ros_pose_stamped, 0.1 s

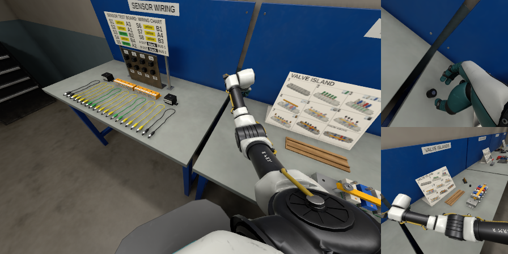R 591 -583 84, -1 0 -100, 62 -79 0, 40, tips 15 19 125, 24 74 125, 7 75 125, -10 40 66, -21 39 59. Base. Head -23 46. Camera 89 -37 571, 61 -27 -74, -39 -92 1
pose: {position: {x: 0.5914, y: -0.5832, z: 0.0842}, orientation: {x: -0.945, y: -0.327, z: 0.004, w: 0.001}}
gripper: {position: 0.0405}
thumb: {thumb_x: 0.0145, thumb_y: 0.0192, thumb_z: 0.1245}
index: {index_x: 0.0241, index_y: 0.0743, index_z: 0.1249}
middle: {middle_x: 0.0069, middle_y: 0.0751, middle_z: 0.1254}
ring: {ring_x: -0.0096, ring_y: 0.0404, ring_z: 0.0656}
little: {little_x: -0.0213, little_y: 0.0390, little_z: 0.0592}
base: {forward: 0.0000, left: 0.0000, turn_left: 0.000}
head: {pan: -0.402, tilt: 0.795}

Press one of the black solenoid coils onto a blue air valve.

pose: {position: {x: 0.5921, y: -0.5839, z: 0.0586}, orientation: {x: -0.943, y: -0.332, z: 0.001, w: -0.001}}
thumb: {thumb_x: 0.0142, thumb_y: 0.0190, thumb_z: 0.1244}
index: {index_x: 0.0242, index_y: 0.0749, index_z: 0.1251}
middle: {middle_x: 0.0069, middle_y: 0.0750, middle_z: 0.1253}
ring: {ring_x: -0.0096, ring_y: 0.0403, ring_z: 0.0649}
little: {little_x: -0.0212, little_y: 0.0391, little_z: 0.0591}
base: {forward: -0.0001, left: 0.0000, turn_left: 0.000}
